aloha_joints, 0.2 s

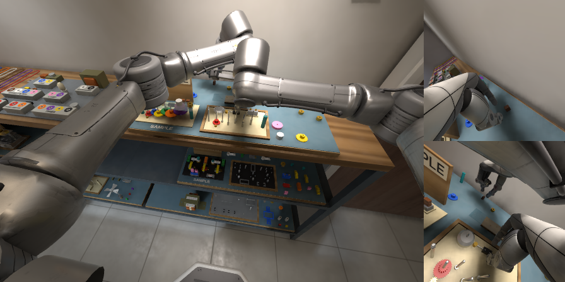R joints 79 35 -69 111 50 -93 89, 657 3 921, -1 0 -100, 100 -1 -1, 11, tips 16 32 134, 16 70 135, 7 48 69, -11 45 63. L joints 86 21 -69 54 49 -101 115, 842 120 936, 13 -5 -99, -38 -93 0, 9, tips 16 -32 134, 17 -69 136, 7 -47 81, -11 -44 71. Torso joints 598. Base. Camera 136 13 1295, 67 11 -74, 16 -99 0
[1.508, 0.363, -1.196, 0.943, 0.848, -1.771, 2.014, 0.09, 0.016, -0.032, 0.134, 0.017, -0.069, 0.136, 0.007, -0.047, 0.081, -0.011, -0.044, 0.071, 1.387, 0.619, -1.200, 1.930, 0.872, -1.619, 1.549, 0.11, 0.016, 0.032, 0.134, 0.016, 0.070, 0.135, 0.007, 0.048, 0.069, -0.011, 0.045, 0.063, 0.598, 0.000, 0.000, 0.000]

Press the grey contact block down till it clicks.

[1.506, 0.362, -1.197, 0.943, 0.847, -1.770, 2.015, 0.09, 0.016, -0.032, 0.134, 0.017, -0.069, 0.136, 0.007, -0.047, 0.081, -0.011, -0.044, 0.071, 1.383, 0.697, -1.167, 1.948, 0.956, -1.614, 1.509, 0.13, 0.015, 0.029, 0.134, 0.016, 0.071, 0.135, 0.007, 0.047, 0.076, -0.011, 0.044, 0.069, 0.599, 0.000, 0.000, 0.000]
